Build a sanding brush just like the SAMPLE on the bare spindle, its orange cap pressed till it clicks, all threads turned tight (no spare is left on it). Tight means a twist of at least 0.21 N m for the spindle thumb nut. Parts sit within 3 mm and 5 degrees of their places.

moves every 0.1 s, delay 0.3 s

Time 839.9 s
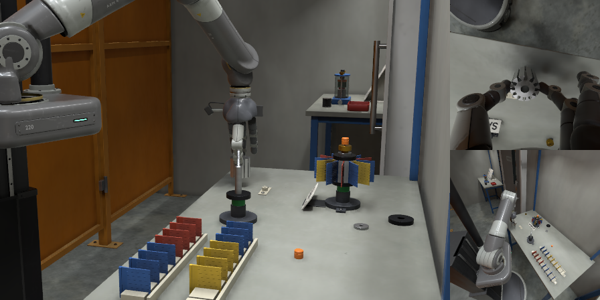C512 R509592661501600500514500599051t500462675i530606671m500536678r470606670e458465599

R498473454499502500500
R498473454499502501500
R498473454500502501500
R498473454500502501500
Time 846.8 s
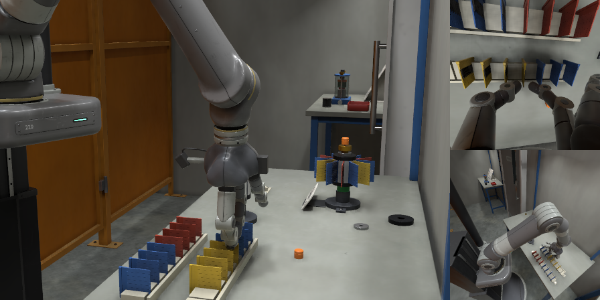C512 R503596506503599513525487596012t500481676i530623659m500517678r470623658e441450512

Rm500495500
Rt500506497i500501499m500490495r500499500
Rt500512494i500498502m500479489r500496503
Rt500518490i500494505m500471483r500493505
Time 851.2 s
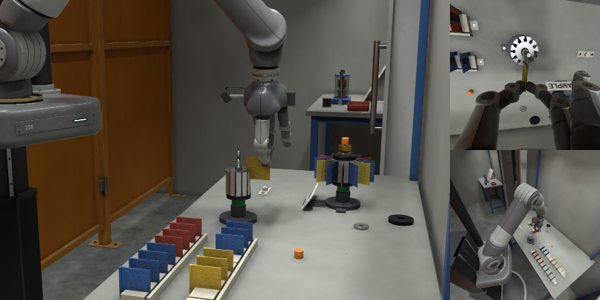C512 R522575576503599513526487596000t500490675i530603673m500510678r470606672e449442548

R501504504500492500500
R502501509500484500500
R502500511500481500500
R501500511500481500500
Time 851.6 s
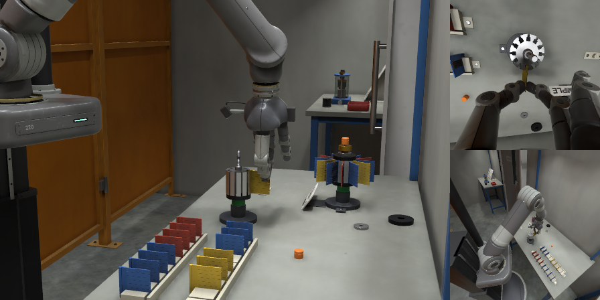C512 R522583576502599513525487596000t500490675i530603673m500510678r470606672e453446547

R500501511500481500500
R499500511500481500500
R498500511500482500500
R498501511500484500500t500513494i500504498m500478489r500501499
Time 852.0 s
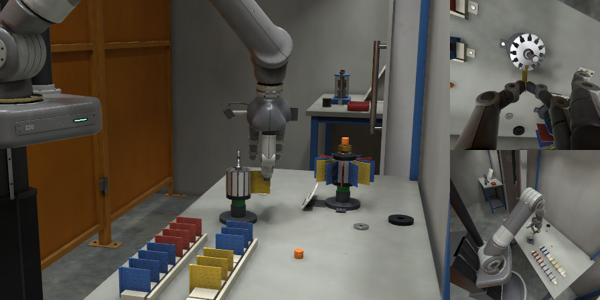C512 R523583581499599513499487599000t500490675i530603673m500510678r470606672e455448546

R499500504500493500500t500504498i500501499m500492497r500501500
R500499498500503500500t500499500i500499500m500501500r500501500
R500499497500505500500t500498500m500502500
Rt500497500i500500501m500503500
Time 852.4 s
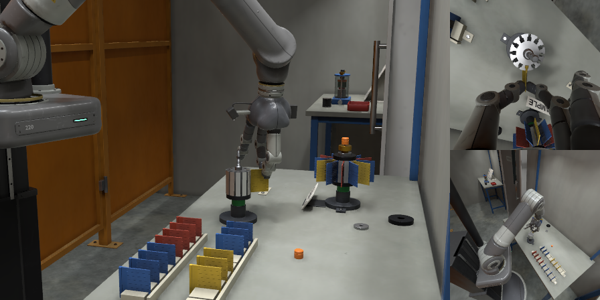C512 R522583585495599512471487595000t500490675i530604673m500510678r470606672e457450546

Rt500496500i500501500m500503500
Rt500494500i500511493m500504500r500508494
Ri500514491r500514489
Ri500512491r500513490
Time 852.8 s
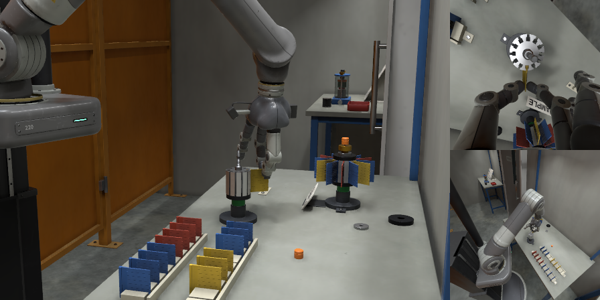C512 R522583585495599512474487596002t500487676i530603673m500513678r470606672e457450546

R500497500i500506495
R500488500i500509492
R499481497500501500500t500499500m500501500
R497484487500503500500i500506495r500512489
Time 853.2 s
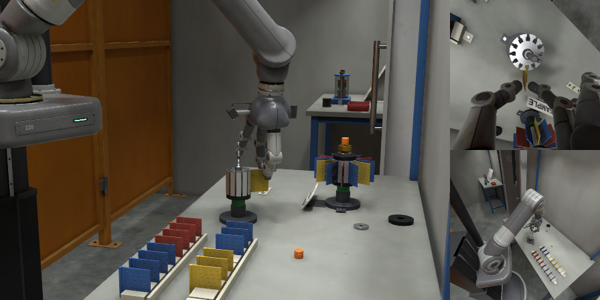C512 R522583585495599512474487596011t500482676i530615665m500516678r470612668e457450546

R494489475500505500500
R491489462500508500500i500501499
R489487454500511500500r500508493
R488486451500512500500r500505496
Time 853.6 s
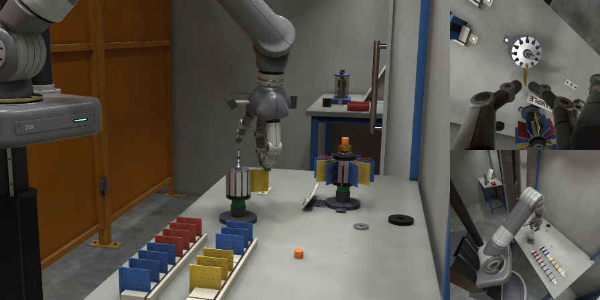C512 R522577583496599512476487596013t500481676i530624658m500517678r470615665e453446545

R488488449500512500500r500505496
R487495448500512500500r500501499
R487505450500512500500
R490521457500511500500r500501499
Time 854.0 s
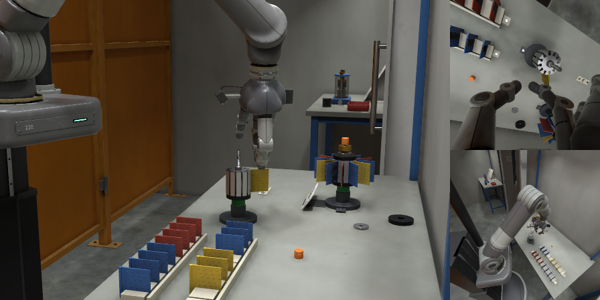C512 R518571564499599513491487599013t500481676i530624657m500517678r470624658e444440538

R492535467500511500500e510512487
R495542478500511500500
R497541489499510500500
R498532495499507500500
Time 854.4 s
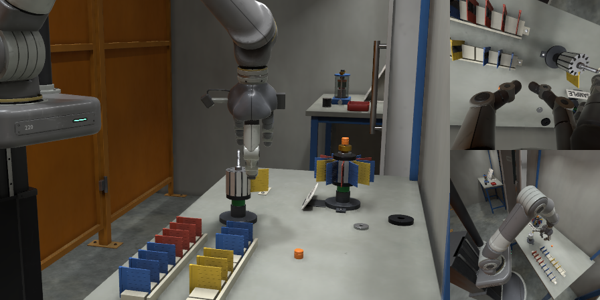C512 R512574542501599513509487599013t500481676i530624657m500517678r470623658e439439530

R499521499499504499500
R500509500500502499500
R500502501
hold
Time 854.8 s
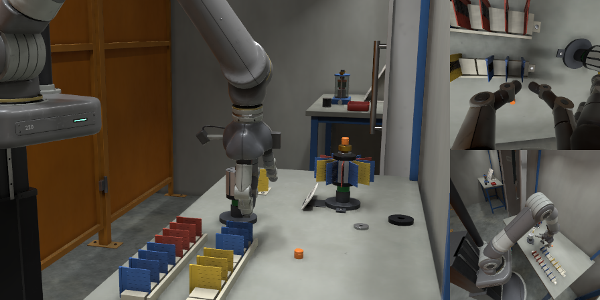C512 R511591535503599513524487596013t500481676i530624657m500517678r470623658e446446526

hold
R500506500
R499511500t500504500m500495500r500501499
R499513500
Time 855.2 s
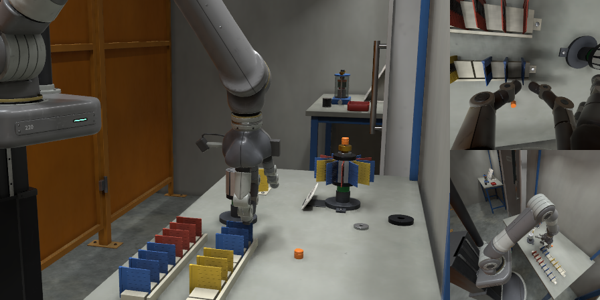C512 R511594535504599513525486596013t500481676i530624657m500517678r470623658e447447526

R500511500t500505500m500494500
R500507500t500505500m500494500r500502498
R500503500t500504500m500494500
R500501500t500505500
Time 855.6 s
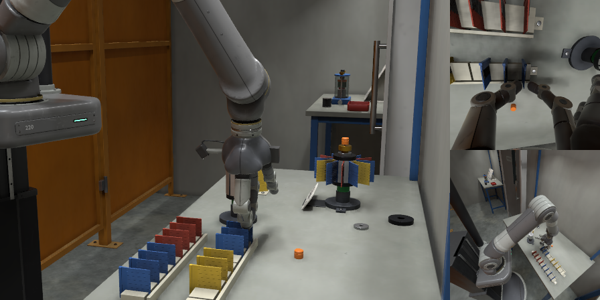C512 R511598535504599513525487596008t500483676i530624657m500514678r470623659e449450525

Rt500503499i500499501m500493497r500502498
Rt500510495i500495505m500483491r500499501
Rt500516492i500493506m500473485r500495504
R500499500t500517491i500493506m500472484r500492506
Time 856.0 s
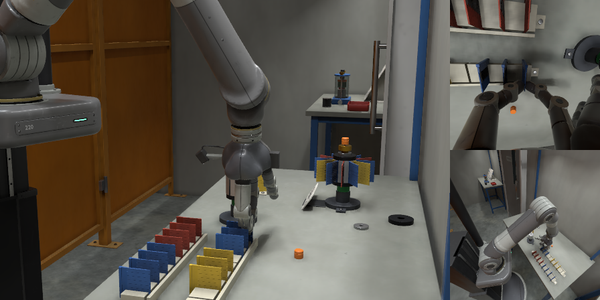C512 R511599535504599513525487596000t500487676i530624657m500510679r470622659e451451525

R500493500t500517491i500492506m500471484r500491507
R500485500t500517492i500492506r500492506
R500475501i500492506r500492505
R500467505i500492505r500496502
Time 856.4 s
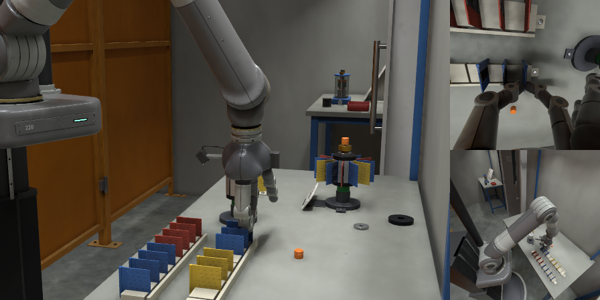C512 R511599536504599513525487596000t500489675i530617663m500508678r470615665e450451525

R504463516i500493505r500497502
R509463529500500501500i500495503r500494503
R512468540
R513473545i500500499r500496502
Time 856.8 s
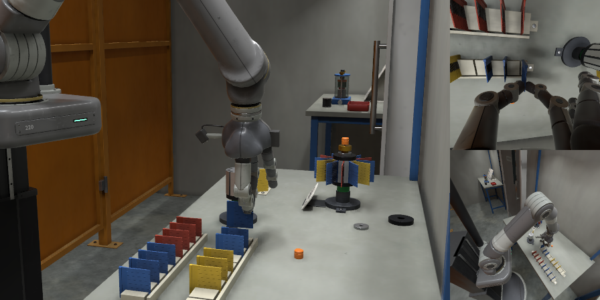C512 R511587537504599513525487596000t500489675i530607670m500508678r470607670e445445527

R513476546500500501500i500499501r500496502
R513478546i500496502r500495502
R513481544i500496502r500496502
R512485539i500501499r500496501
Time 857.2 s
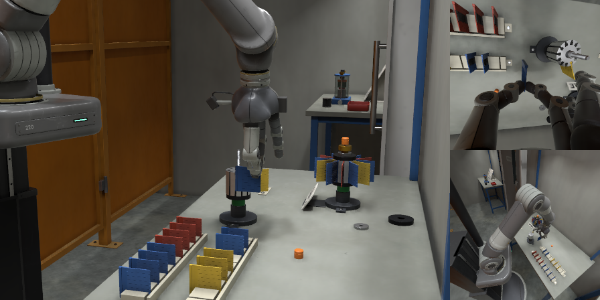C512 R516573555503599513525487596000t500489675i530604672m500508678r470601674e441438537

R508493528i500499500
R505501517
R502503507
Ri500496502
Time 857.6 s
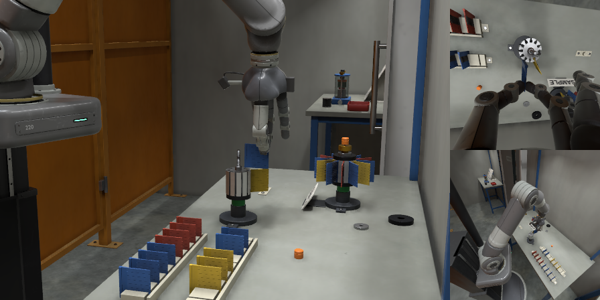C512 R522566574503599512526487596000t500489675i530602673m500508678r470595676e443437546

hold
hold
R500504500501499500500
R500507500501499499500
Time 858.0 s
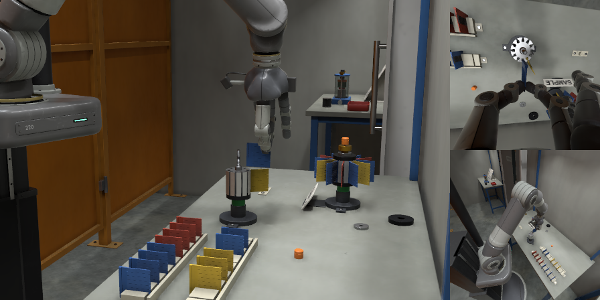C512 R522566577503599513526487596000t500489675i530598675m500508678r470594676e444438548

R500507500501499499500
R500506501
R500506500
R500506500
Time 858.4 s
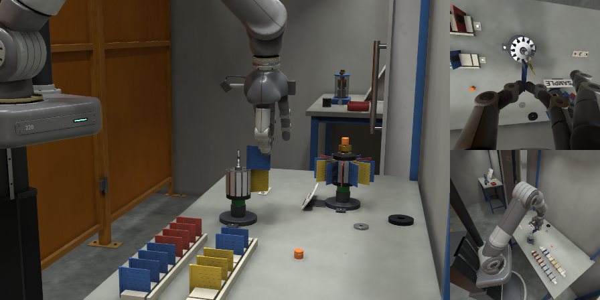C512 R522568577503599514525486596000t500489675i530597676m500508678r470594676e445439547

hold
R499501500
hold
hold
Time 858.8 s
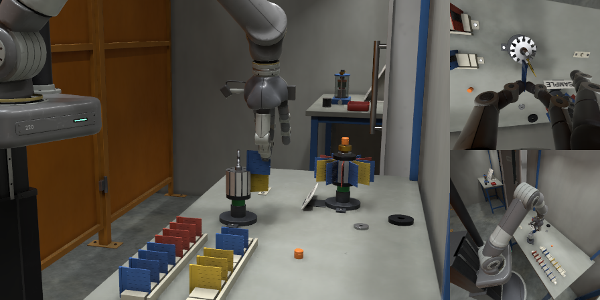C512 R522571577503599514524486596000t500489675i530597676m500508678r470594676e446440546

R500509500
R500519500
R500524500e512510503
R500523499
